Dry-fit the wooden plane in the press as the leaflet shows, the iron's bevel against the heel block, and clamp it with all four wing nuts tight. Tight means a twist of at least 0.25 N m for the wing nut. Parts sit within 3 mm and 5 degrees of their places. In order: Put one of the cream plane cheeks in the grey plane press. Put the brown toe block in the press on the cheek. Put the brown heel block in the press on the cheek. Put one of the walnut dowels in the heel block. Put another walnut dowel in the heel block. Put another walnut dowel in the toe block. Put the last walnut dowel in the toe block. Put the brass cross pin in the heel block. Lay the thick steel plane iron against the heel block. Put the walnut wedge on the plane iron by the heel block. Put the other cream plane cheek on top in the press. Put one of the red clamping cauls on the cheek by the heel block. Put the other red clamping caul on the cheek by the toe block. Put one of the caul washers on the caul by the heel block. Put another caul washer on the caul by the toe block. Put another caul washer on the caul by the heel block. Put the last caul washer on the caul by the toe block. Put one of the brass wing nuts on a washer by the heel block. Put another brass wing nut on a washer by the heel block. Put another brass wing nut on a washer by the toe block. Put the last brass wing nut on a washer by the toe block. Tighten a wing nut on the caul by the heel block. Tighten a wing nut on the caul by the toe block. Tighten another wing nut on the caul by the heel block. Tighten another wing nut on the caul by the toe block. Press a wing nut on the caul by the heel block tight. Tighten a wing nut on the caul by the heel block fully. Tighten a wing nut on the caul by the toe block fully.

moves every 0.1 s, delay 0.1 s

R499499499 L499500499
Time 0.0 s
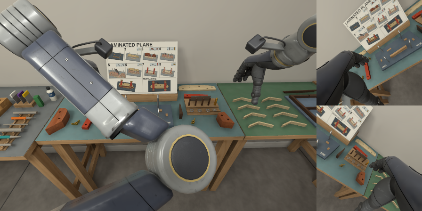C541 R566566353500600500496500600096t515488623i521606624m504606625r487607622l472604602e616559283 L451566345500600500504500400096t515512623i521394624m504394625r487393622l472396602e506552286 E498541

R499496499 L499497499
R499489498e500491501 L499489498e500491501
R499481498e500482500 L499481498e500482500
R498477498e500478501 L498478498e500478500
R498479498e499480501 L498479498e499480501
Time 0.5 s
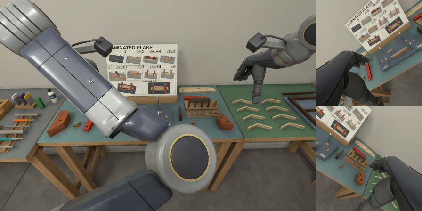C541 R566565352500600500496500600096t515488623i521606624m504606625r487607622l472604602e615558283 L451565345500600500504500400096t515512623i521394624m504394625r487393622l472396602e506552286 E498541

R499483499e500484501 L499483499e500484501
R499491499e500491500 L499492499e501492500
R499497499 L499498499e501496499
hold
hold
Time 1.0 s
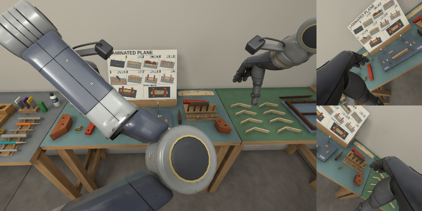C541 R566566353500600500496500600096t515488623i521606624m504606625r487607622l472604602e616559283 L451566345500600500504500400096t515512623i521394624m504394625r487393622l472396602e506552286 E498541

hold
hold
L498499499
L496498500501498500500
L493496500503496500500e497507505
L490493501504495500500e494510509
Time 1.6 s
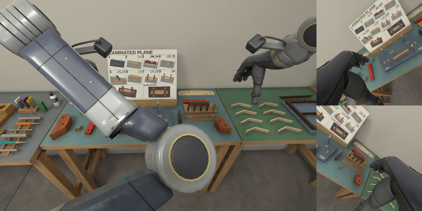C541 R566566353500600500496500600096t515488623i521606624m504606625r487607622l472604602e615559283 L450565346500600502507502400096t515512623i521394624m504394625r487393622l472396602e505553287 E498541

L486490502505493500500e493512511
L484487503507491501500e491513512
L482484503509490501500e489515513
L480482502510489501500e487518515
L479480502511488502500e481520518
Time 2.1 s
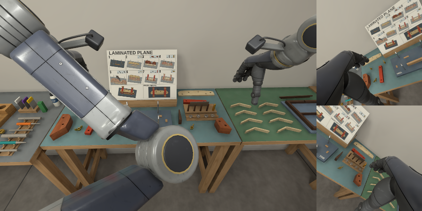C541 R566566353500600500496500600096t515488623i521606624m504606625r487607622l472604602e616559283 L443559348497599514522514403096t515512623i521394624m504394625r487393622l472396602e501559292 E498541

L478478503512488503500e479521518
L478476502514489503500e477524518
L480474501515490504500e471525519
L481472500515492506500e465525520
L482472500515494509500e462525518
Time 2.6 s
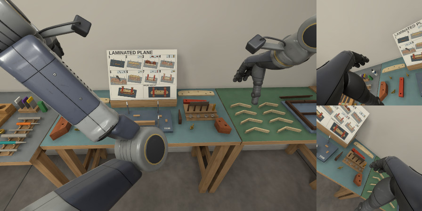C541 R566566352500600500496500600096t515488623i521606624m504606625r487607622l472604602e616559283 L431545351485592537539539417096t515512623i521394624m504394625r487393622l472396602e489571302 E498541

L484473500515496511500e458524516
L487474499513498513500e453523514
L490477499511500515500e450521511
L493481500509502516500e448520507
L496487501506503517500e446518503
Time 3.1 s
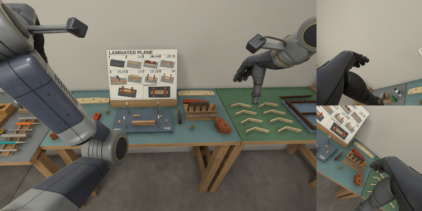C541 R567566352500600500496500600096t515488623i521606624m504606625r487607622l472604602e616559283 L424530352463574556529567431096t515512623i521394624m504394625r487393622l472396602e465582311 E498541

L499493503503504518500e445517498
L501499505501506517500e445515494
L501504505499507516500e446512490
L500507506497508515500e446508487
L498510507496508514500e447504484
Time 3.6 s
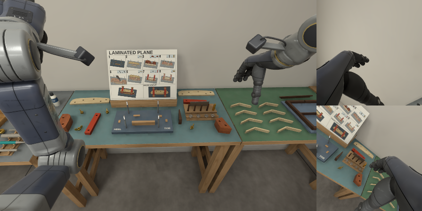C541 R567566352500600500496500600096t515488623i521606624m504606625r487607622l472604602e616559283 L424528355447557563498573432096t515512623i521394624m504394625r487393622l472396602e435591309 E498541

L497512507495508513500e448501481
L495516507493508511500e449498477
L492520506491508509500e452495474
L489525504490507507500e456495471
L487531502488506505500e458494468
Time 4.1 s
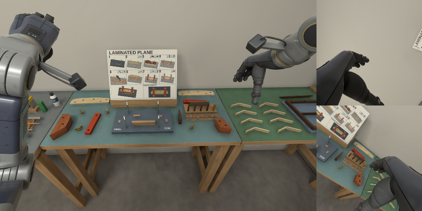C541 R567566352500600500496500600096t515488623i521606624m504606625r487607622l472604602e616559283 L421540360444554562471558424096t515512623i521394624m504394625r487393622l472396602e402590295 E498541

L485536499487506503500e461494464
L483540496486505501500e466494462
L482543492485503498500e470494462
L481545488484502495500e474493461
L481545485484501492500e478493461
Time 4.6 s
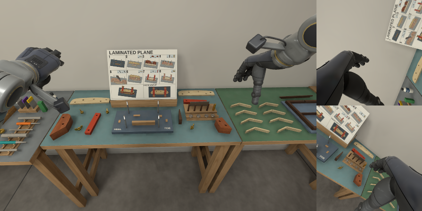C541 R567566353500600500496500600096t515488623i521606624m504606625r487607622l472604602e616559283 L413561358447568551465537414096t515512623i521394624m504394625r487393622l472396602e386587278 E498541

L482545482485499490500e482494461
L484544479486497487500e485494462
L485541478487495485500e488494464
L487538477488494485500e491494466
L489535476489493484500e494494468
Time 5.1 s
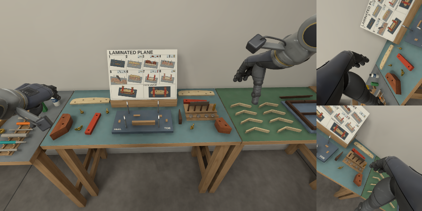C541 R567566353500600500496500600096t515488623i521606624m504606625r487607622l472604602e616559283 L405586347463589527476519405096t515512623i521394624m504394625r487393622l472396602e376584256 E498541

L491531476490492484500e496494471
L492527478491492485500e497495474
L494523479492492486500e499495478
L496519481493492488500e499496480
L497515484495493490500e500496484
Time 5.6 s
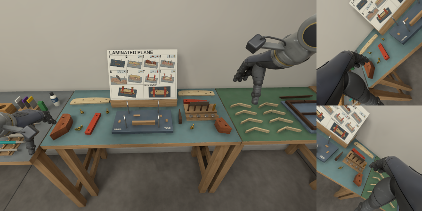C541 R567566353500600500496500600096t515488623i521606624m504606625r487607622l472604602e616559283 L401602334488599507494506400096t515512623i521394624m504394625r487393622l472396602e374582240 E498541

L498511487496494492500e500497488
L498508490497496494500e501499492
L499505493498497496500e501499496
L500503496499499498500e500498498
hold
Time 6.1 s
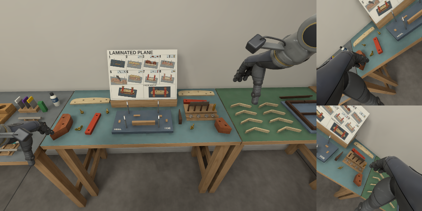C541 R567566353500600500496500600096t515488623i521606624m504606625r487607622l472604602e616559283 L401608329500600500503500400096t515512623i521394624m504394625r487393622l472396602e374581233 E498541

hold
L500499499500500500500
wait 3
L501499498
hold
hold
R506510494
R512521490 L500499499
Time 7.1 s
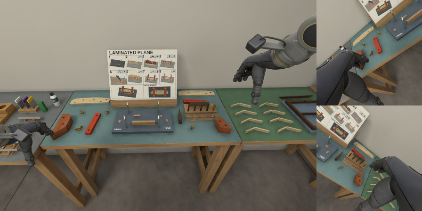C541 R567566353500600500496500600096t515488623i521606624m504606625r487607622l472604602e616559283 L401608329500600500503500400096t515512623i521394624m504394625r487393622l472396602e374581232 E498541

R518529486
R521534484e509529471
R522537483e507530467
R521537483e504532466
R521537483e500532466
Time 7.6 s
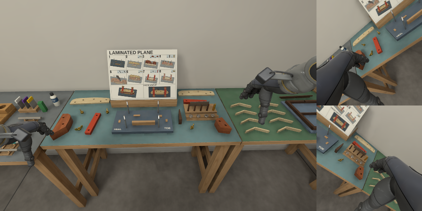C541 R576583346500600500496500600096t515488623i521606624m504606625r487607622l472604602e620574269 L400608329500600500503500400096t515512623i521394624m504394625r487393622l472396602e374581232 E498541

R521537483e497531465
R520535484e495529466
R519532485
R516526488
R511518491
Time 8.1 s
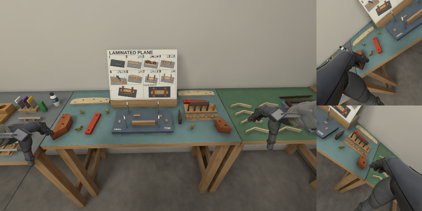C541 R587602338500600500496500600096t515488623i521606624m504606625r487607622l472604602e618590251 L401608329500600500503500400096t515512623i521394624m504394625r487393622l472396602e374581233 E498541

R505509495500501499500
hold
R500500499500500500500
hold
hold
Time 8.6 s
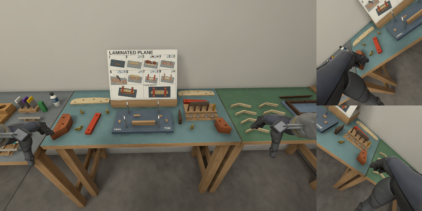C541 R590608335500600500496500600096t515488623i521606624m504606625r487607622l472604602e616594246 L401608329500600500503500400096t515512623i521394624m504394625r487393622l472396602e374580233 E498541

hold
hold
hold
R500499498
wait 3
B502500500
B508502500
